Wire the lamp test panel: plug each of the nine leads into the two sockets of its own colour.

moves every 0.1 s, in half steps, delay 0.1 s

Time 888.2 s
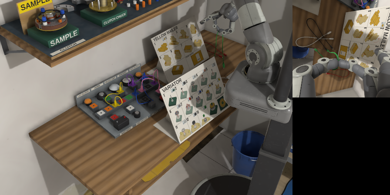C539 R601736699459591511425460552000t500482658i530597675m500502660r470597675e590619618

hold
hold
hold
hold
hold
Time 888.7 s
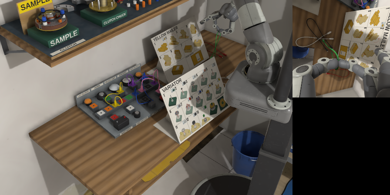C539 R601736699459591511425460552000t500482658i530597675m500502660r470597675e590619618

hold
hold
hold
hold
hold
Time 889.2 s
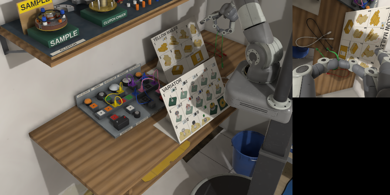C539 R601736699459591511425460552000t500482658i530597675m500502660r470597675e590619618

hold
hold
hold
hold
hold
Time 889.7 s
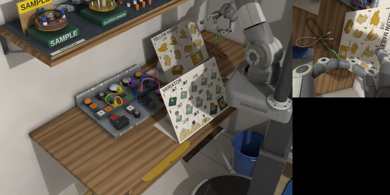C539 R601736699459591511425460552000t500482658i530597675m500502660r470597675e590619618

hold
hold
hold
hold
hold
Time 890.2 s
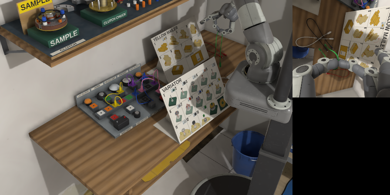C539 R601736699459591511425460552000t500482658i530597675m500502660r470597675e590619618

hold
hold
hold
hold
hold
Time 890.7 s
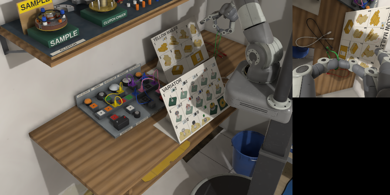C539 R601736699459591511425460552000t500482658i530597675m500502660r470597675e590619618

hold
hold
hold
hold
hold
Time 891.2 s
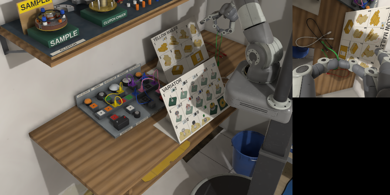C539 R601736699459591511425460552000t500482658i530597675m500502660r470597675e590619618

hold
hold
hold
hold
hold
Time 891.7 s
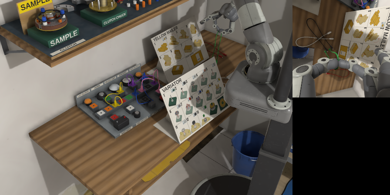C539 R601736699459591511425460552000t500482658i530597675m500502660r470597675e590619618

hold
hold
hold
hold
hold
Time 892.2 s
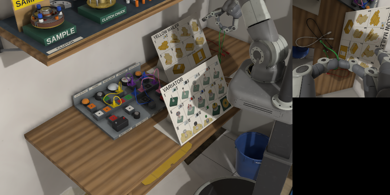C539 R601736699459591511425460552000t500482658i530597675m500502660r470597675e590619618

hold
hold
hold
hold
hold
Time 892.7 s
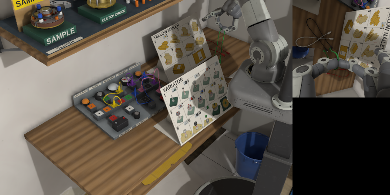C539 R601736699459591511425460552000t500482658i530597675m500502660r470597675e590619618

hold
hold
hold
hold
hold
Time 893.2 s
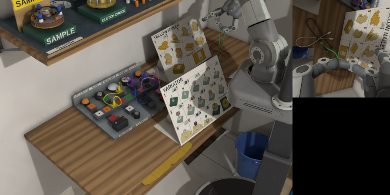C539 R601736699459591511425460552000t500482658i530597675m500502660r470597675e590619618

hold
hold
hold
hold
hold
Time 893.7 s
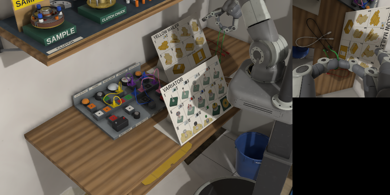C539 R601736699459591511425460552000t500482658i530597675m500502660r470597675e590619618

hold
hold
hold
hold
hold
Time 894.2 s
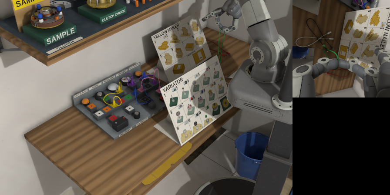C539 R601736699459591511425460552000t500482658i530597675m500502660r470597675e590619618

hold
hold
hold
hold
hold
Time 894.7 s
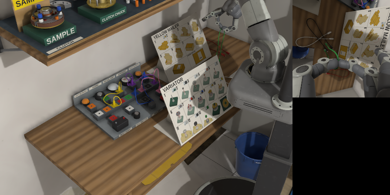C539 R601736699459591511425460552000t500482658i530597675m500502660r470597675e590619618

hold
hold
hold
hold
hold
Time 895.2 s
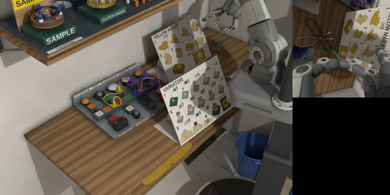C539 R601736699459591511425460552000t500482658i530597675m500502660r470597675e590619618

hold
hold
hold
hold
hold
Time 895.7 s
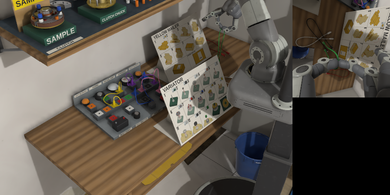C539 R601736699459591511425460552000t500482658i530597675m500502660r470597675e590619618

hold
hold
hold
hold
hold
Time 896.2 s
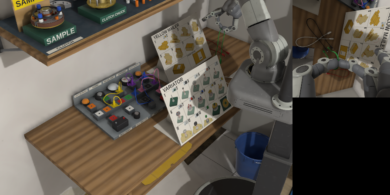C539 R601736699459591511425460552000t500482658i530597675m500502660r470597675e590619618

hold
hold
hold
hold
hold
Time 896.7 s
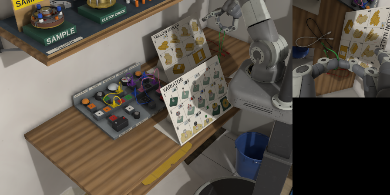C539 R601736699459591511425460552000t500482658i530597675m500502660r470597675e590619618

hold
hold
hold
hold
hold
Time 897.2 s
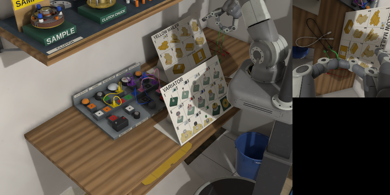C539 R601736699459591511425460552000t500482658i530597675m500502660r470597675e590619618

hold
hold
hold
hold
hold
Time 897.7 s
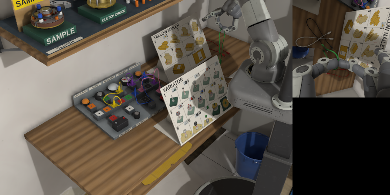C539 R601736699459591511425460552000t500482658i530597675m500502660r470597675e590619618

hold
hold
hold
hold
hold
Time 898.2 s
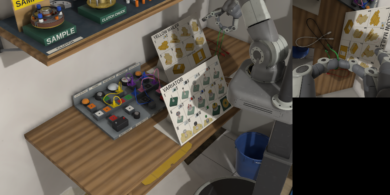C539 R601736699459591511425460552000t500482658i530597675m500502660r470597675e590619618

hold
hold
hold
hold
hold
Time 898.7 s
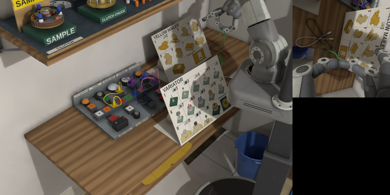C539 R601736699459591511425460552000t500482658i530597675m500502660r470597675e590619618

hold
hold
hold
hold
hold
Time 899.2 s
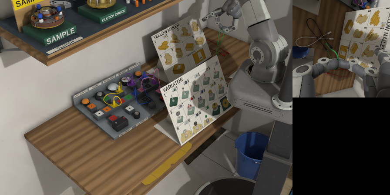C539 R601736699459591511425460552000t500482658i530597675m500502660r470597675e590619618

hold
hold
hold
hold
hold
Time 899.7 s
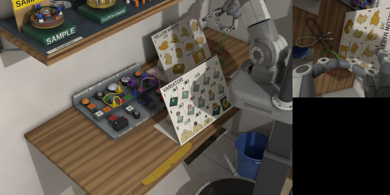C539 R601736699459591511425460552000t500482658i530597675m500502660r470597675e590619618

hold
hold
hold
hold
hold
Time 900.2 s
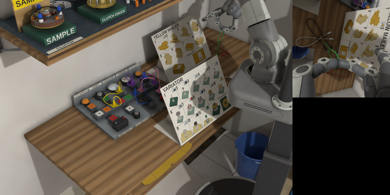C539 R601736699459591511425460552000t500482658i530597675m500502660r470597675e590619618

hold
hold
hold
hold
hold
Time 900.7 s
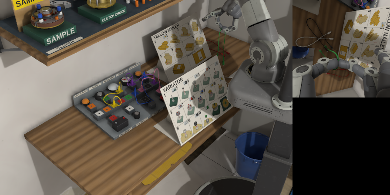C539 R601736699459591511425460552000t500482658i530597675m500502660r470597675e590619618

hold
hold
hold
hold
hold
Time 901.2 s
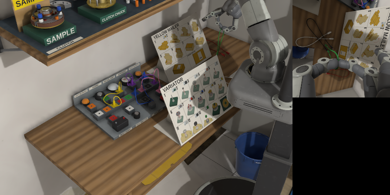C539 R601736699459591511425460552000t500482658i530597675m500502660r470597675e590619618

hold
hold
hold
hold
hold
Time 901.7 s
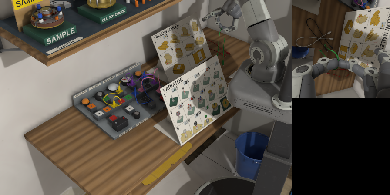C539 R601736699459591511425460552000t500482658i530597675m500502660r470597675e590619618

hold
hold
hold
hold
hold
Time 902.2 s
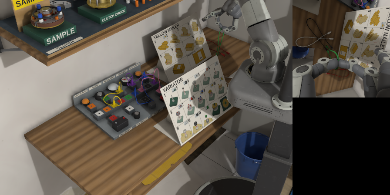C539 R601736699459591511425460552000t500482658i530597675m500502660r470597675e590619618

R484498486
R468498470e478484470
R452496456502502498500
R440496448502504498500
R440496444502504498500
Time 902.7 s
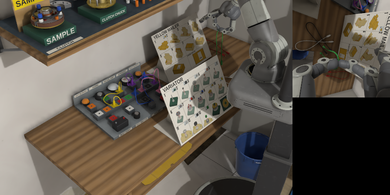C539 R593736691460591513425460553000t500482658i530597675m500502660r470597675e585614609

R438496442
R438496442502502500500e484472438
R438498442e484474438
R438498440500502498500
R438498442
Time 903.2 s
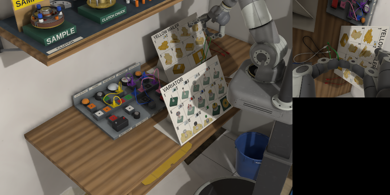C539 R576735675461591516427459554000t500482658i530597675m500502660r470597675e581606592

R440498442t500504498m500495497
R440498440502500500500
R440500440502502500500
R440500440e504484448
R440500440500500498500e504486450
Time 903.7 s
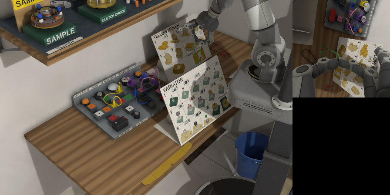C539 R559735658462591517427459555000t500482658i530597675m500502660r470597675e583600577

R440500440502500498500i500499501m500494496r500499500e510486454
R440500440t500505497i500498501m500492495
R440500440500502500500t500506497m500491495r500498501
R440500440t500507497m500490494
R440500440502500500500t500507496i500499500m500489493
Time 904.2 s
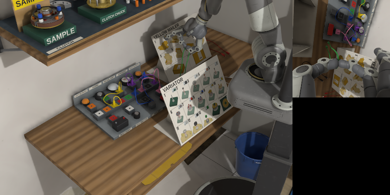C539 R544735643463591519427459555000t500482658i530596676m500502660r470596675e586597567

R442500438502500498500
R440500440t500507496e492502460
R438500440500502500500e486504458
R440500440e486504458
R442500440502500500500
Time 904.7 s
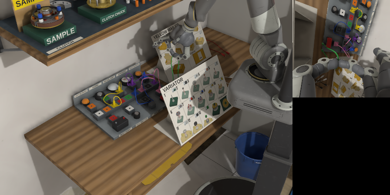C539 R526735624465591520428460556000t500483658i530595676m500502660r470595676e584597554

R442500440
R440500440500502500500
R440500442
R440500440502500500500
R438500440t500506497m500491494e474526432
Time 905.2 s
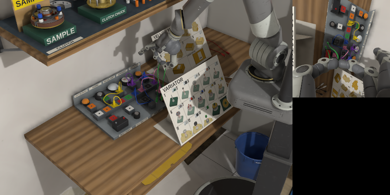C539 R509735608465591521428460556000t500483658i530595676m500502660r470595676e578602539

R440500442502500502500t500507496m500490493
R438500442
R438502442m500489493
R438502444502498504500t500505497i500499500m500493495r500499500
R438502444t500503498m500495497
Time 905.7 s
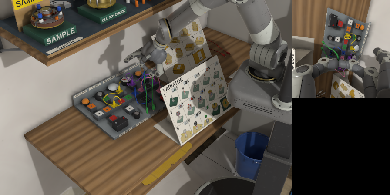C539 R494736592465591523428458556000t500483658i530595676m500502660r470595676e573609524

R440500442i500501500r500501499e482542440
R440500442500500502500i500503499r500503499e482544440
R438502442502500504500e486542450
R438502444
R442502446502498502500
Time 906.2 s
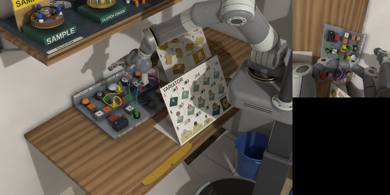C539 R477736576463590524429456555000t500482658i530596676m500502660r470597675e568620509

R450500452502498504500
R460500462i500501500
R478500480
Rr500501500
hold
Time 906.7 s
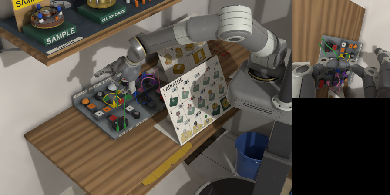C539 R465737564461589525429454554000t500482658i530598675m500502660r470597675e566629501

hold
hold
hold
R500500502
R500500504
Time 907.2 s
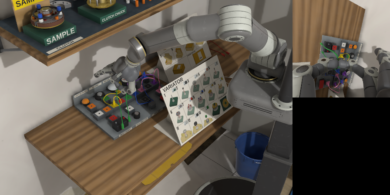C539 R465737565461589525430454554000t500482658i530597675m500502660r470598675e566629501

hold
hold
hold
hold
hold
